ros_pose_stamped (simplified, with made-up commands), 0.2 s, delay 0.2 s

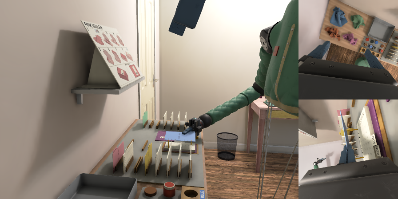R 518 -289 89, 65 75 -15, -1 -19 -98, 1. L 586 762 605, 36 2 -93, 4 -100 0, 110. Base. Camera 599 1050 573, 9 -97 -21, -100 -9 -1
right_pose: {position: {x: 0.5177, y: -0.2895, z: 0.0891}, orientation: {x: -0.725, y: 0.224, z: -0.261, w: 0.597}}
right_gripper: {position: 0.0006}
left_pose: {position: {x: 0.5861, y: 0.7617, z: 0.6045}, orientation: {x: -0.983, y: -0.021, z: -0.184, w: 0.005}}
left_gripper: {position: 0.1100}
base: {forward: 0.0000, left: 0.0000, turn_left: 0.000}

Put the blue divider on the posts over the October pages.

right_pose: {position: {x: 0.5179, y: -0.2898, z: 0.0710}, orientation: {x: -0.729, y: 0.226, z: -0.258, w: 0.592}}
right_gripper: {position: 0.0000}
left_pose: {position: {x: 0.5867, y: 0.7616, z: 0.6041}, orientation: {x: -0.983, y: -0.021, z: -0.184, w: 0.005}}
